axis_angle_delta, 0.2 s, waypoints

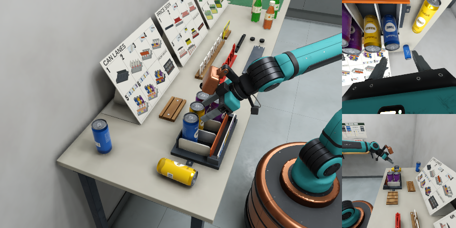R 596 113 208, 71 -9 -70, 13 99 0, 69. Camera 694 858 861, 2 -74 -67, -100 -2 -1

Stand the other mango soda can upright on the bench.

position: 2.4 5.0 -2.1; rotation: 0.26 -0.03 -0.97 1.3
